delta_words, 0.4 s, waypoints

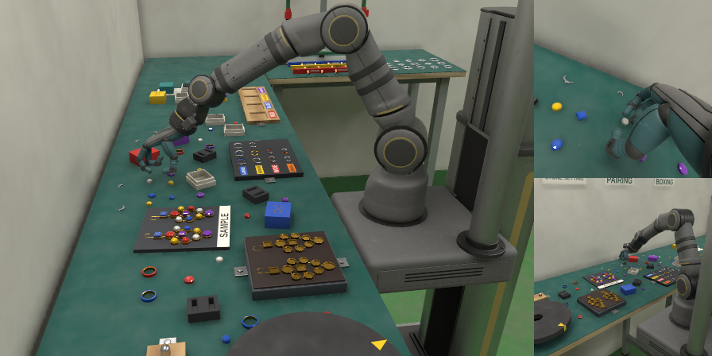R -244 476 974, -5 96 -28, -98 1 21, 13, tips 14 21 90, 14 58 91, 6 37 62. Base. Camera 504, 0 45 90, 100 0 0

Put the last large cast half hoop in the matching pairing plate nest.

R left 43 near 39 tipnear 4 cw 36 tipleft 3 open 1t500500500i500500500m500500500 B500500500
